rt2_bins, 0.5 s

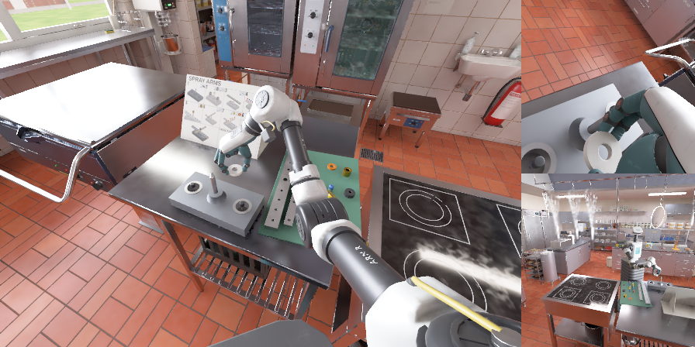R 553 -95 184, 0 0 -100, 19 98 0, 37, tips 14 20 124, 24 72 125, 6 73 125, -10 43 56, -22 42 51. Base. Head -17 44. Camera 73 -28 622, 69 -21 -69, -29 -96 0

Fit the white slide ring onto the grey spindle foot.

0 148 178 126 128 129 160 196 128 128 128 128 128 128 128 128 128 128 128 128 128 128 128 128 128 128 128 128
